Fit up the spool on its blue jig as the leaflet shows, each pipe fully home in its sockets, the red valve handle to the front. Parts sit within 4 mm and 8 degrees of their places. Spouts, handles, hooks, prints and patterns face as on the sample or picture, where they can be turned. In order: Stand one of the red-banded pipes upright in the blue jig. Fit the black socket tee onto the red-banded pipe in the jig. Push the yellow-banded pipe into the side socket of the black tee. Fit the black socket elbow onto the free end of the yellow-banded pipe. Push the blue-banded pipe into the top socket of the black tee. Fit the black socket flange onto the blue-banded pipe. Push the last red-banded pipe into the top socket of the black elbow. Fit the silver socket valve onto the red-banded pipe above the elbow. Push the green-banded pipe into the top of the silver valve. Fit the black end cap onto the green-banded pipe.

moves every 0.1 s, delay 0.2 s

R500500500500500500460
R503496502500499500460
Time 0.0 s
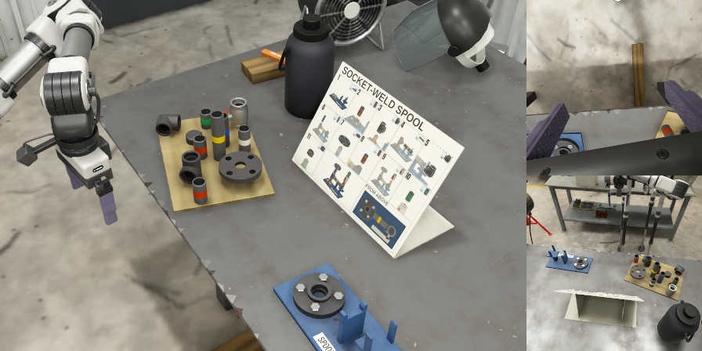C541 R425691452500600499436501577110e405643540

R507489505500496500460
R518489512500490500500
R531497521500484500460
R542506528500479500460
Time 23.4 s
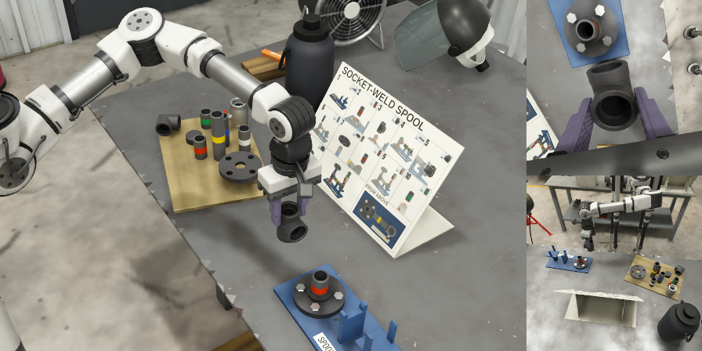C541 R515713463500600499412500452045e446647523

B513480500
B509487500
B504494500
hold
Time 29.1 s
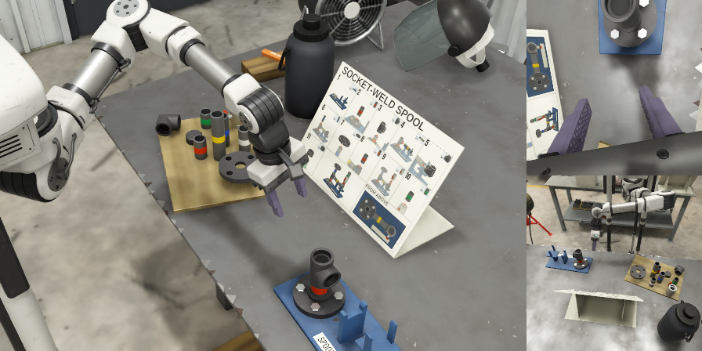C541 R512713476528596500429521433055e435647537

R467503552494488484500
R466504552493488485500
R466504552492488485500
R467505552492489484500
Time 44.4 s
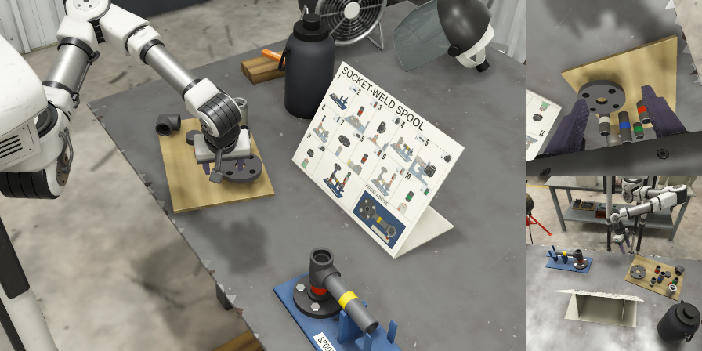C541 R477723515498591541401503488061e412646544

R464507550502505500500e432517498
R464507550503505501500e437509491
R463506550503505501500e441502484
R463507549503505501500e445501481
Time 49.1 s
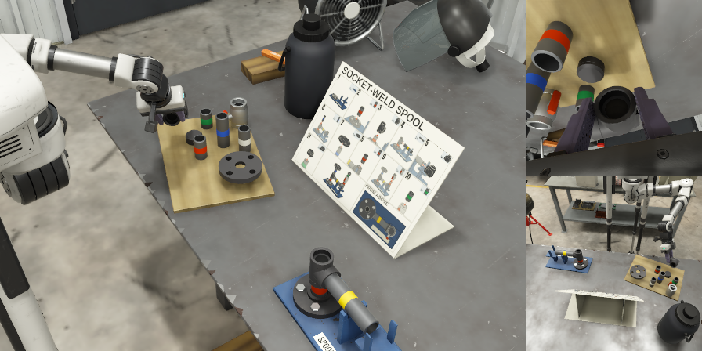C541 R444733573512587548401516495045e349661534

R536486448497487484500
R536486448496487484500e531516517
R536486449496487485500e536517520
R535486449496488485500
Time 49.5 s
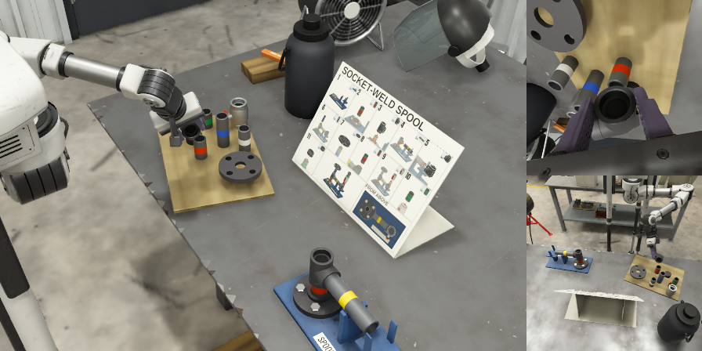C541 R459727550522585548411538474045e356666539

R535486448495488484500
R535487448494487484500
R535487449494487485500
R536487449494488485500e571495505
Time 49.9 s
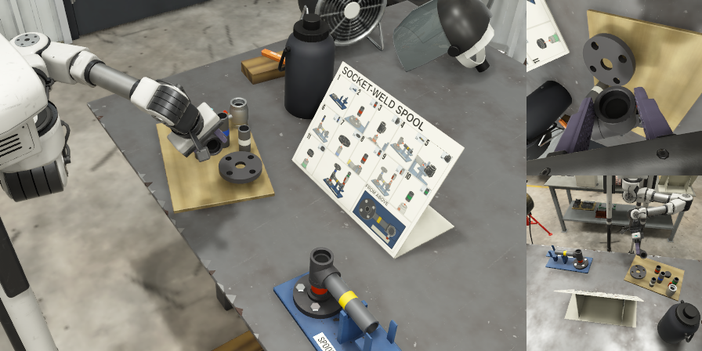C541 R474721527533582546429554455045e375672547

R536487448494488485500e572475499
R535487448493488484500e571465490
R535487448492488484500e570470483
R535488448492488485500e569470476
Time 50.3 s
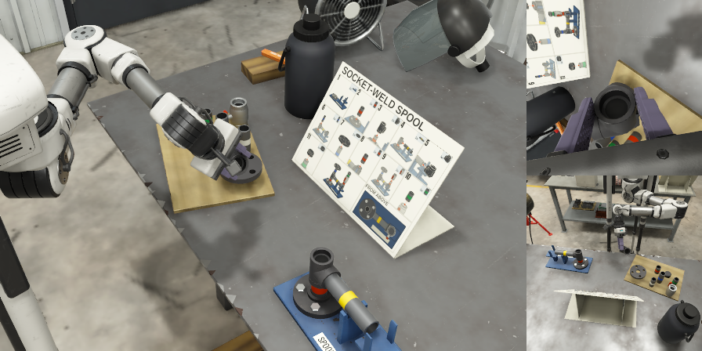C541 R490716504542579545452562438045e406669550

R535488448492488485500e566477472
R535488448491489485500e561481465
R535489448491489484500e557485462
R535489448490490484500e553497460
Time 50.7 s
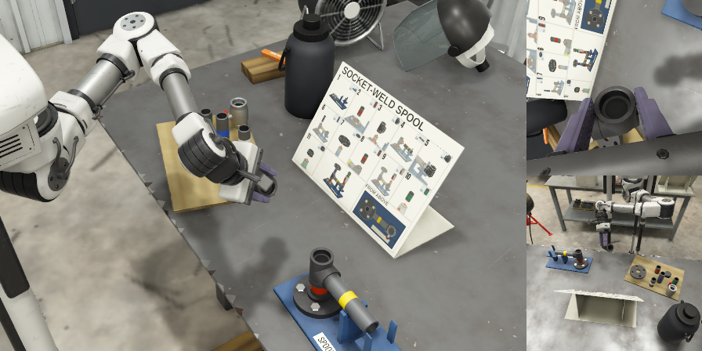C541 R505711481551574544479561423045e436657540

R535489447490490485500e548494457
R535490448490490485500e543489453
R535489447489490485500e539496453
R534490447489491485500
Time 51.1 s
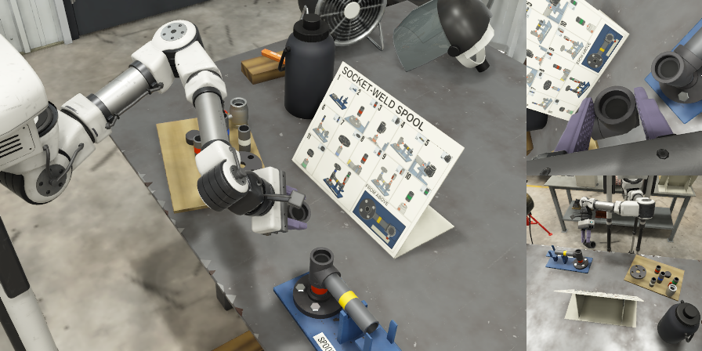C541 R521706458560568542505550414045e459653523

R535491448489491485500
R535490448488491486500e525496450
R535491448488492486500e521495449
R534494448488492485500
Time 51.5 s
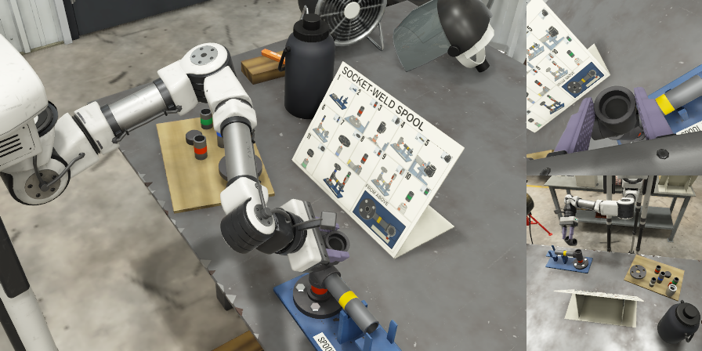C541 R536703435568561541527531409045e475654502

R533503450488493486500
R527515461490494489500
R519525473493496492500e507509470
R510526486496498495500e503502481
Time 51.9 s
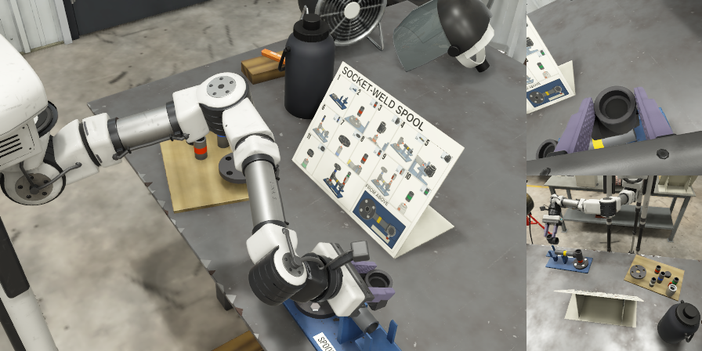C541 R550702413575553539542507410045e484656479

R504519495
R501512500
hold
hold
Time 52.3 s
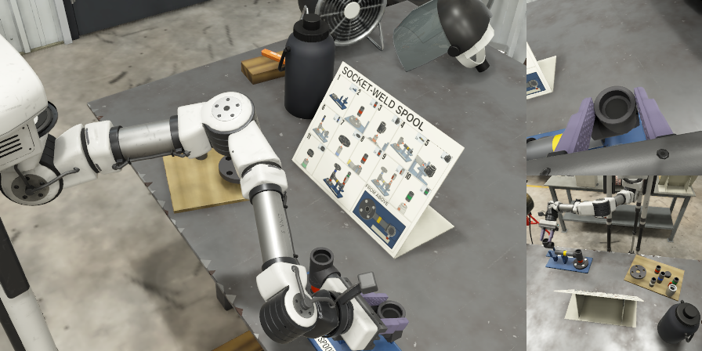C541 R554711407577551539545500411045e487660469

hold
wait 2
R500505500
R500512500499501500500
R500516500
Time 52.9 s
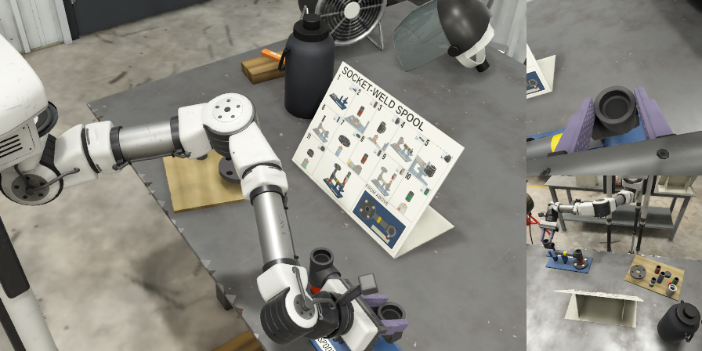C541 R554712407577551539545500411045e487661470

R500517500
R500517499
R500517500
R500516501
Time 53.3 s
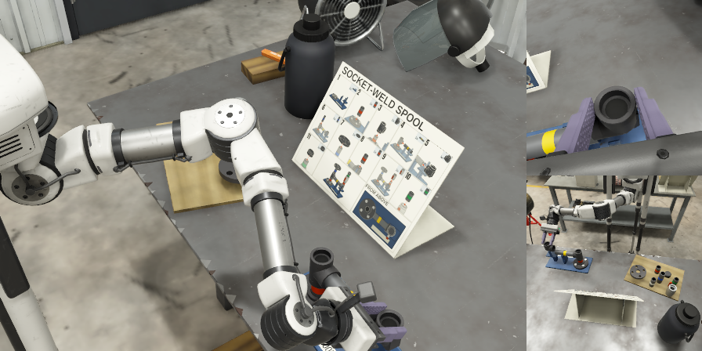C541 R555719407577551538544499410045e487664470

R500513500
R500507500
hold
hold
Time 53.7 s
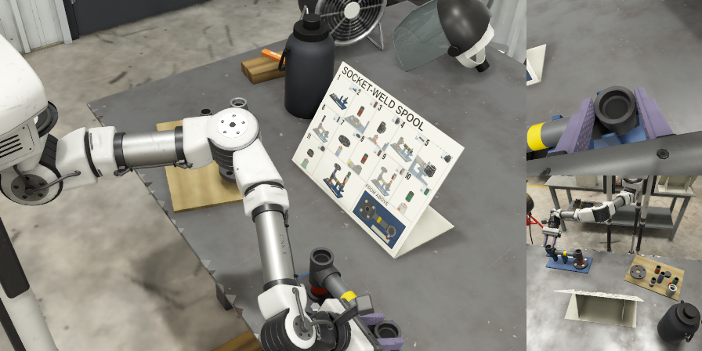C541 R554726407577551538544499410045e488668469

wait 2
R500499501
R499499501
R499499502
R498500503
R497499505
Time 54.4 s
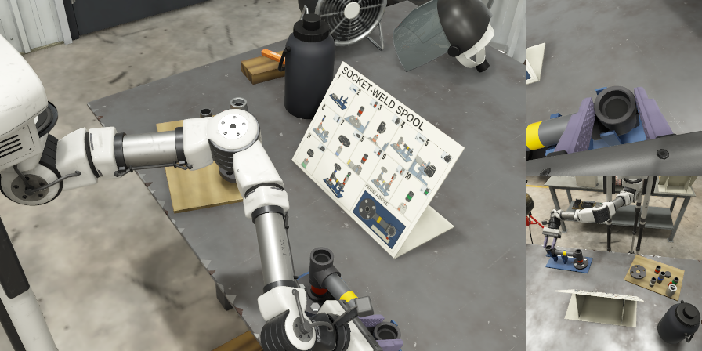C541 R554726407577552537544499410045e488669469

R497499505
R497499505501499500500
R496500505501498500500
R496500505500498499500
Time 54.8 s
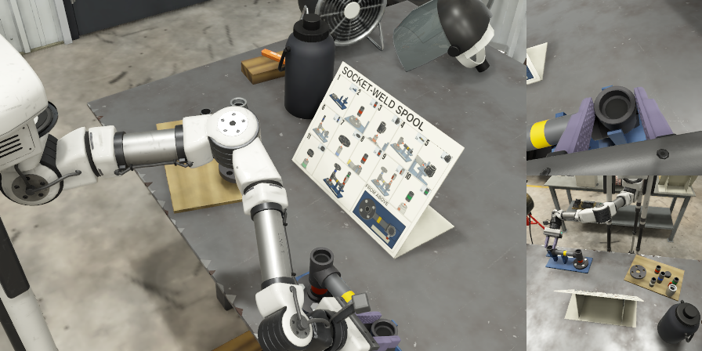C541 R553726409577552537544499410045e488668471

R497499504
hold
hold
R500500501501499501510
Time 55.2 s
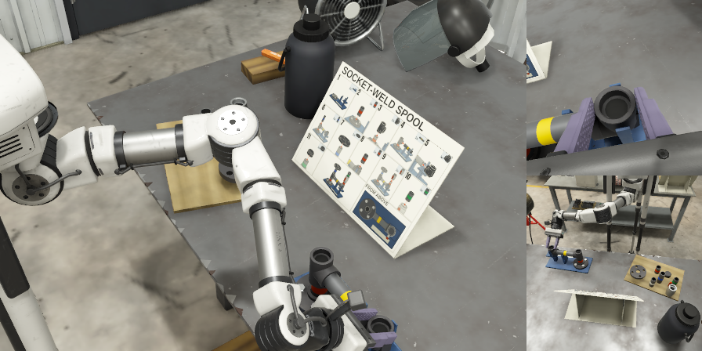C541 R552727411577551539546499411045e488668472

hold
hold
hold
hold
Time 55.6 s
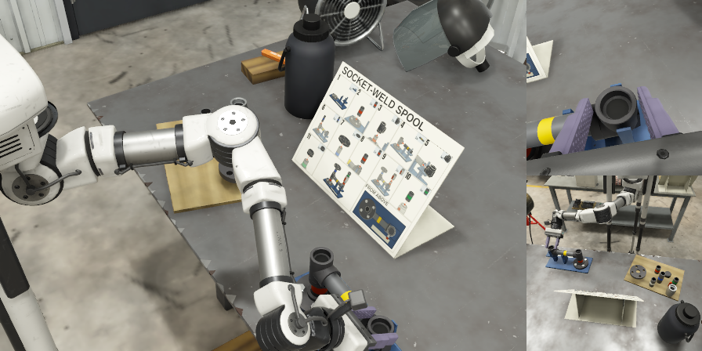C541 R552726411576551540547499412055e488668472

R500500500
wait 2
R492495496e499488497
R483489492e498478493
R472482494499500501500e497478499
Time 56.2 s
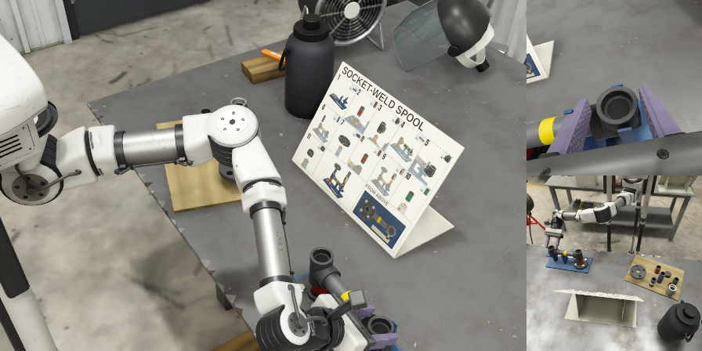C541 R552726411576551540547500412055e488668472

R464479501498500502500e496483510
R461482522496499505500e492485531
R463487543495499507500e485484553
R470493557494499508500
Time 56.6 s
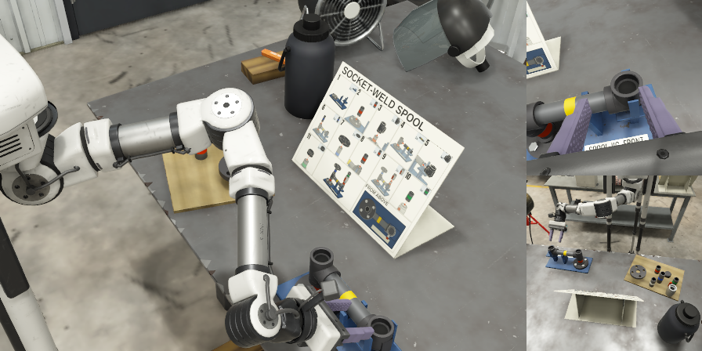C541 R538719410575554538546499411055e486660472

R476498561494498509500
R478500562494498509500
R478499563494498509500
R478499563494498509500
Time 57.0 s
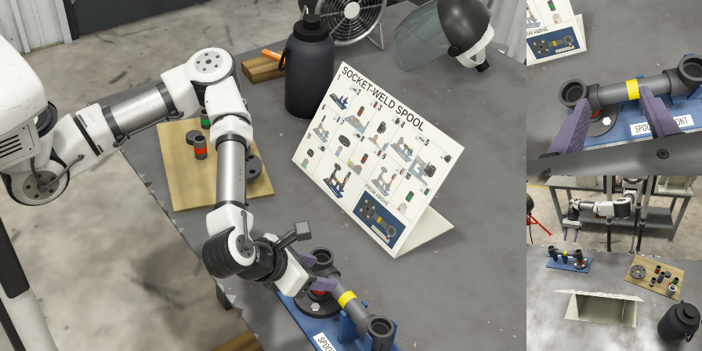C541 R526716434567566534548497412055e477654498

R478500562494498509500
R478501561494498509500
R478501561494498509500e435499545
R478501561494498509500e432500538
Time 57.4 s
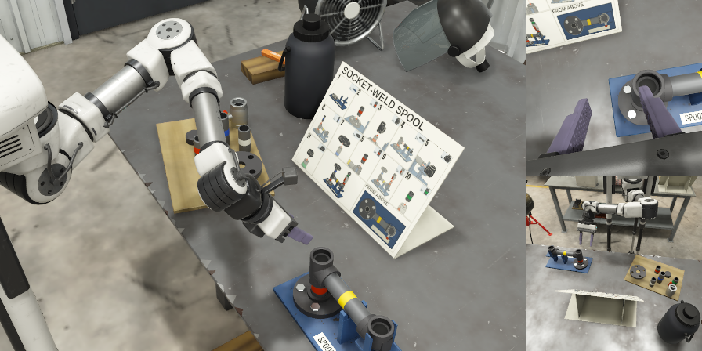C541 R516716462557577529551495414055e456654526

R478502561494498509500e431506532
R478502562494498509500
R478502562495498509500
R478503561495498509500
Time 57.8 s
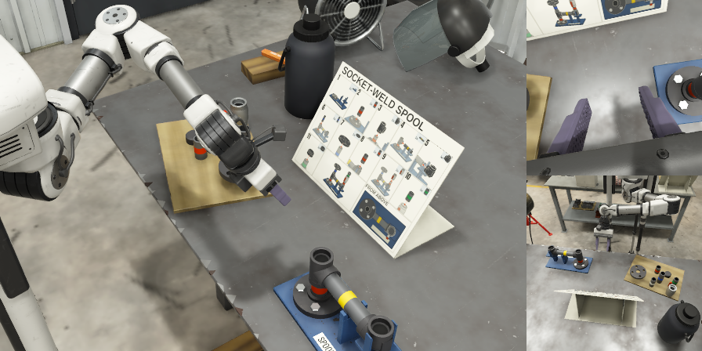C541 R507717488545586523554494416055e427655543

R478504560495498509500
R477504561495498509500
R477504561495497509500
R478504560494497509500
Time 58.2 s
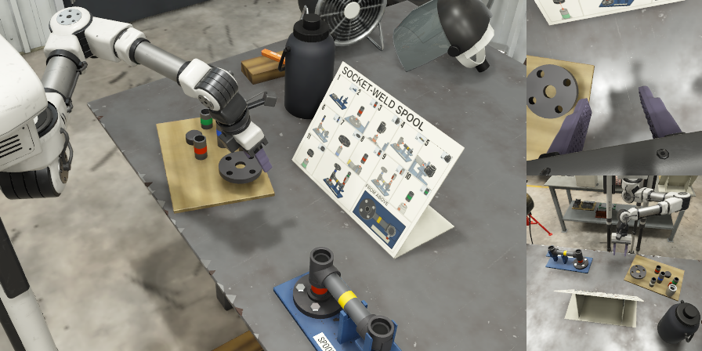C541 R497718515533593517557495418055e401658549

R478505560495498509500
R478505561495498509500
R478505560495498509500
R478506560495498509500
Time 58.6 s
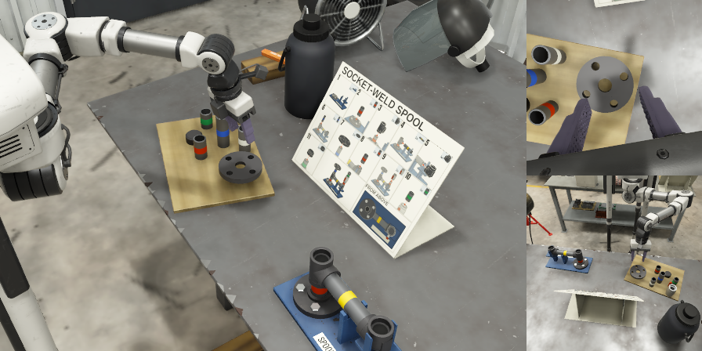C541 R488720542519598510560496420055e387661549

R478507559496498509500
R480512552496498508500
R484516542497499507500
R491518527499499505500
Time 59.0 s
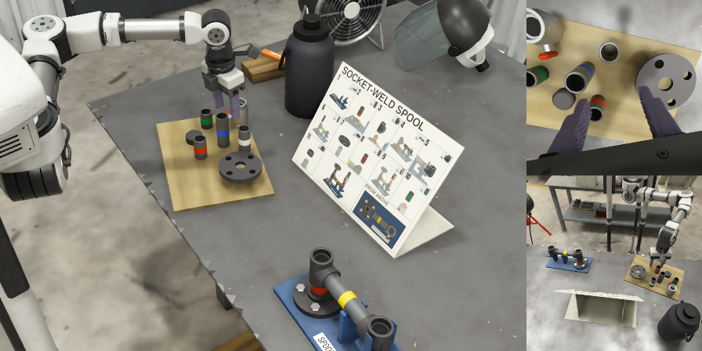C541 R478723568506600502563498423055e385663549

R496516514500500502500
R499510505
hold
hold
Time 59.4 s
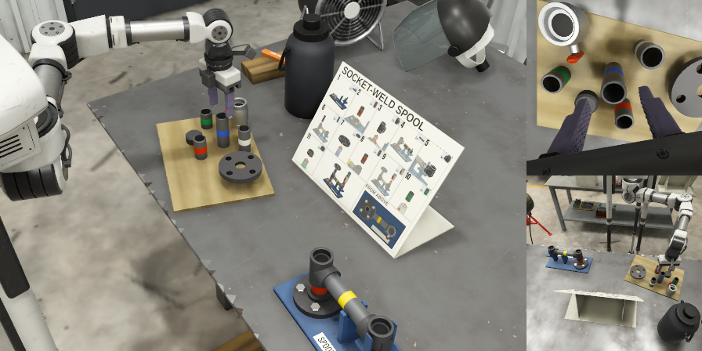C541 R474730579500600500564499423055e388666549

hold
R500506499500499500493
R499512498e498511501
R499516499e496512500
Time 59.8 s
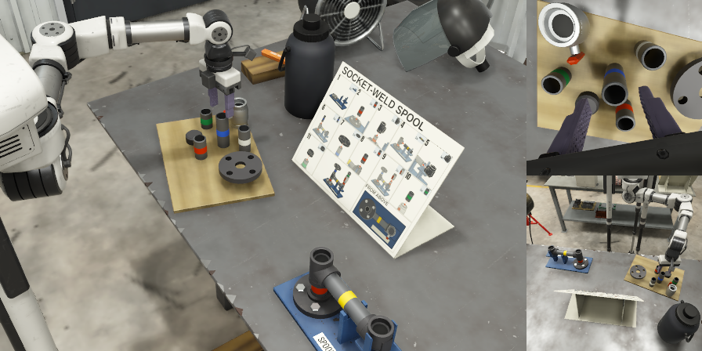C541 R474730579501600500564500423055e388667549

R500517500501500500500
R500516500
R500513499
R500508500
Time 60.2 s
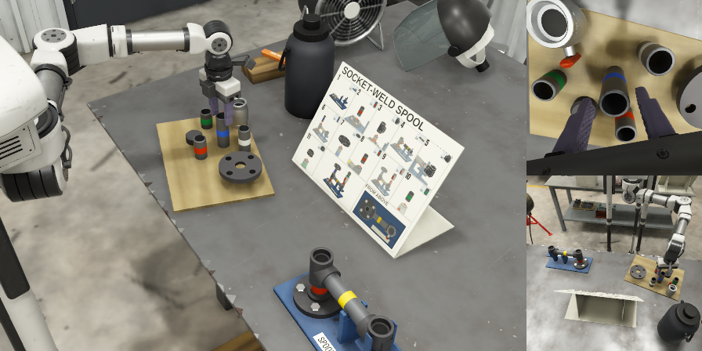C541 R474737579500600501565500424048e388671550

hold
hold
hold
R500500500500500499460
R500500500500500500460
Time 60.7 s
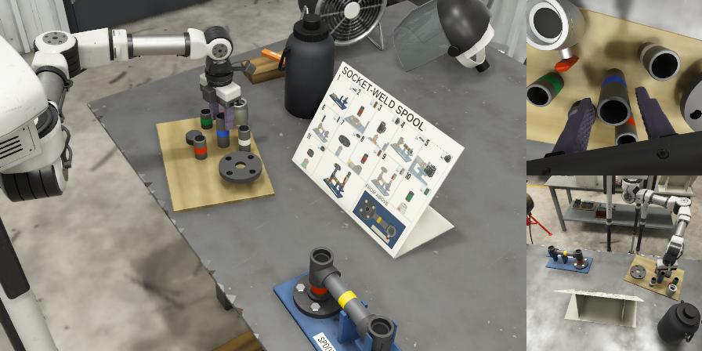C541 R474740579500600501564500424048e388672550

R500500500500500500460
hold
hold
R500500500500500500463
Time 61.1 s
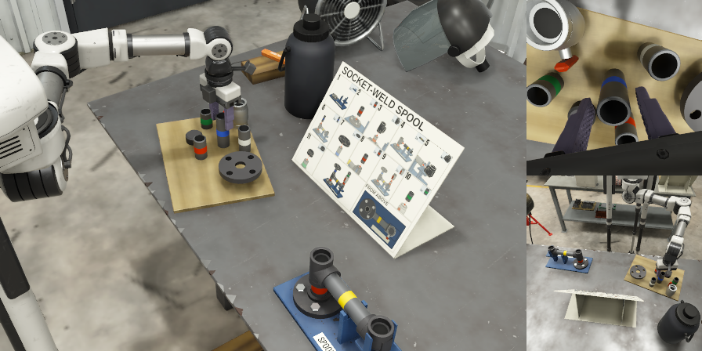C541 R474740579501600501565500424044e388672550

hold
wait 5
R500491499
R500481498
R501468495500501500500
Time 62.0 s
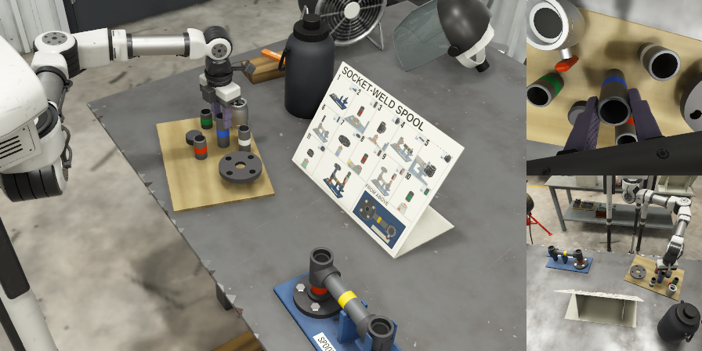C541 R474740579501600501565500424033e388673550

R502458489500503500500
R505454477500505500500
R507455465500507500500
R509465454500510500500
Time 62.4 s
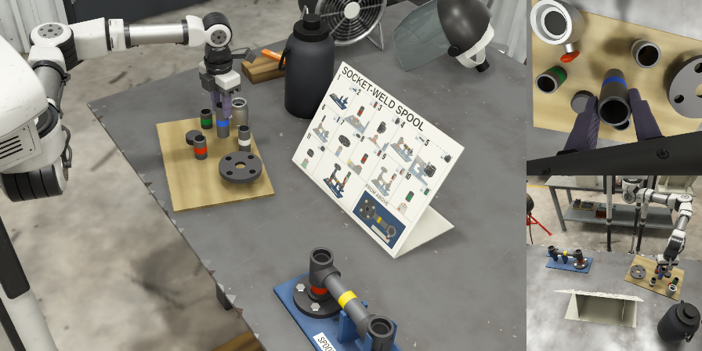C541 R474728576501600501563500422033e387666549

R511475447499512500500
R512483443499513500500
R512486442500513500500
R513488441500513500500
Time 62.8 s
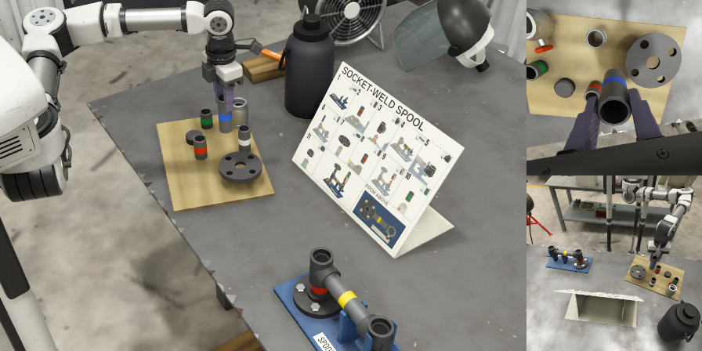C541 R478713557501600500551500414033e387657548

R515488442500513500500
R517489442499513501500e530494500
R519489443499513500500
R522490443500513500500
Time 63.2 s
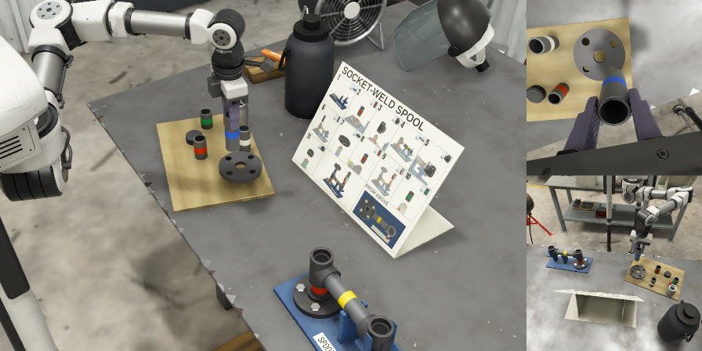C541 R484707531501600501533500406033e394653547

R524491444500514500500
R526492446500514500500
R528493447499513500500
R531493448499513500500
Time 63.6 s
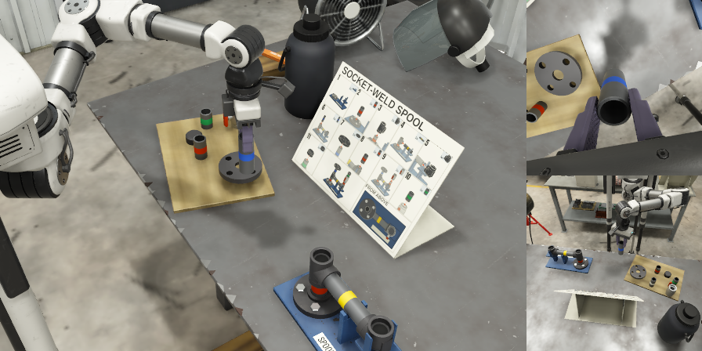C541 R492703509500600500516500401033e411649545

R532494449500513500500
R534495449500513499500
R535495450499513499500
R535496451499513500500
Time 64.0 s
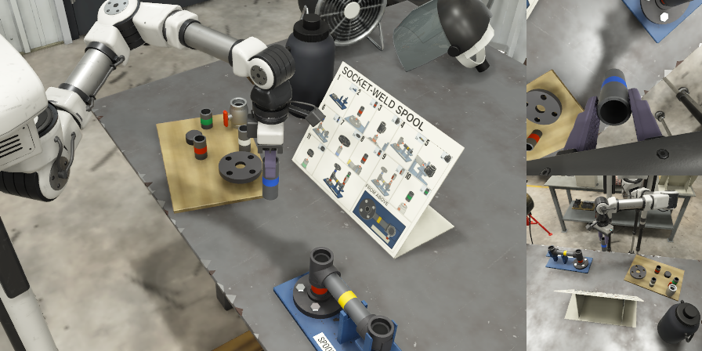C541 R506701483500600500493500400033e434647538

R534499453500513500500e547506466
R530504458500511499500
R525509466500509499500
R516512479500506499500
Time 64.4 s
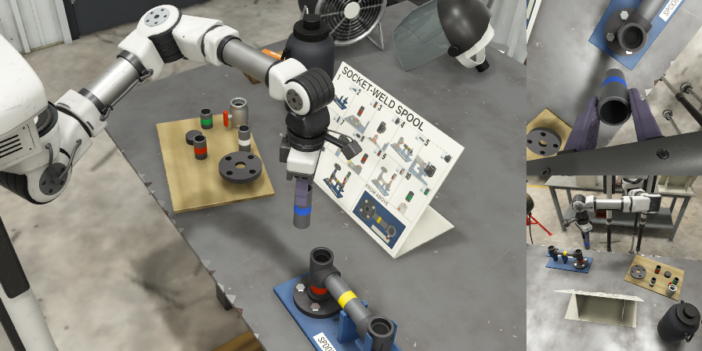C541 R521700461500600499474499404033e455647524

R508513490500503500500
R503508497499501500500
hold
hold
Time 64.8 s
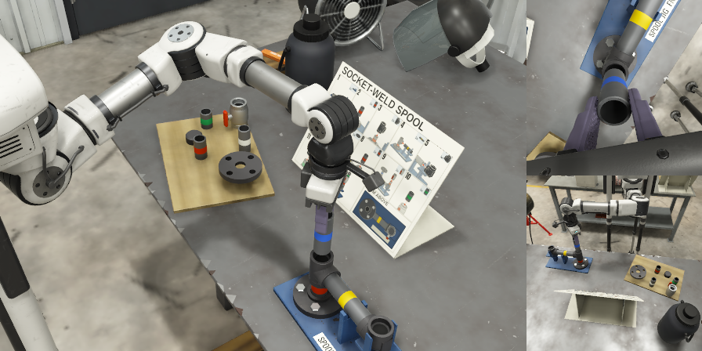C541 R529705451500600500464500407033e465651516

hold
hold
R499502500
R499504500501500499500
R499504500
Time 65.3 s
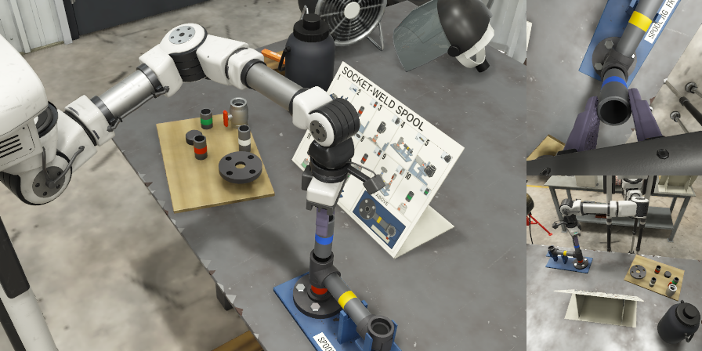C541 R529706451500600499464499407033e465651516

hold
R500502500
R500503500
R500504499
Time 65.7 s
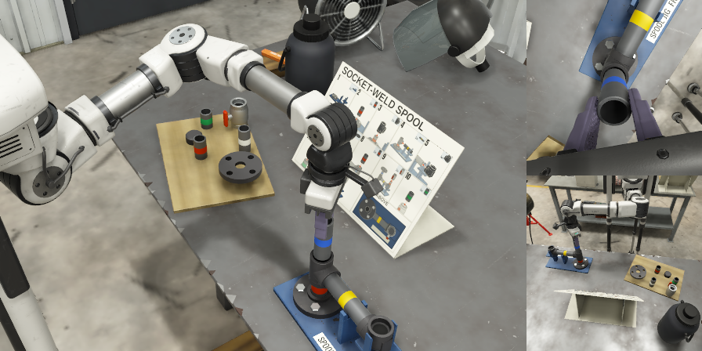C541 R528707451501600500464500407033e465652516

R500504499
R500505499
R500505500
R500504500
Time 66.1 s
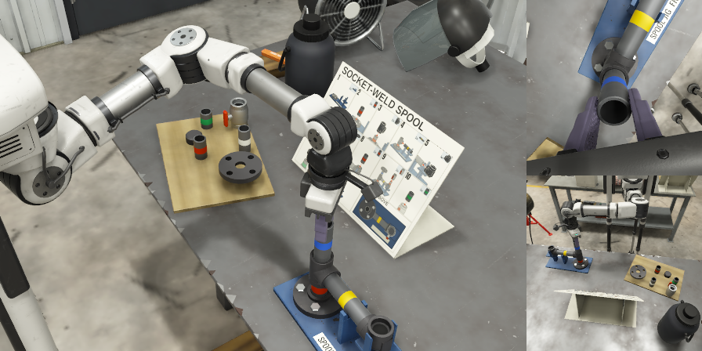C541 R529710451501600500464500407033e465653516

R500503500
hold
hold
R500499500
